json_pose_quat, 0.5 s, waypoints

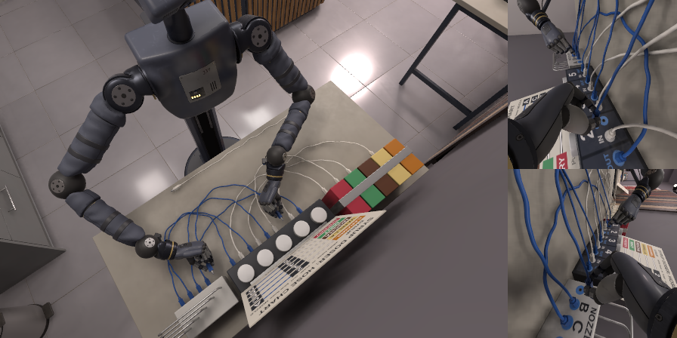R 586 -282 942, 79 10 -60, -12 99 1, 4, tips 16 33 124, 15 60 126, 6 45 63, -10 43 56, -22 42 51. L 557 29 941, 79 8 -60, -10 100 0, 4, tips 15 -33 124, 17 -58 125, 7 -45 63, -10 -43 56, -22 -42 51. Base. Camera 718 -151 1937, -34 18 -92, 52 85 -2
{"right": {"position": [0.586, -0.282, 0.942], "rotation": [0.446, -0.051, 0.893, 0.029], "gripper": 0.004, "thumb": [0.016, 0.033, 0.124], "index": [0.015, 0.060, 0.126], "middle": [0.006, 0.045, 0.063], "ring": [-0.010, 0.043, 0.056], "little": [-0.022, 0.042, 0.051]}, "left": {"position": [0.557, 0.029, 0.941], "rotation": [0.444, -0.044, 0.895, 0.024], "gripper": 0.004, "thumb": [0.015, -0.033, 0.124], "index": [0.017, -0.058, 0.125], "middle": [0.007, -0.045, 0.063], "ring": [-0.010, -0.043, 0.056], "little": [-0.022, -0.042, 0.051]}, "base": [0.000, 0.000, 0.000]}

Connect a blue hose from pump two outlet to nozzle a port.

{"right": {"position": [0.587, -0.282, 0.939], "rotation": [0.447, -0.051, 0.893, 0.028], "gripper": 0.000, "thumb": [0.016, 0.037, 0.123], "index": [0.016, 0.054, 0.125], "middle": [0.006, 0.044, 0.068], "ring": [-0.010, 0.041, 0.060], "little": [-0.021, 0.041, 0.054]}, "left": {"position": [0.559, 0.029, 0.939], "rotation": [0.444, -0.044, 0.895, 0.022], "gripper": 0.000, "thumb": [0.015, -0.038, 0.122], "index": [0.017, -0.054, 0.123], "middle": [0.007, -0.044, 0.067], "ring": [-0.010, -0.042, 0.059], "little": [-0.021, -0.041, 0.053]}}
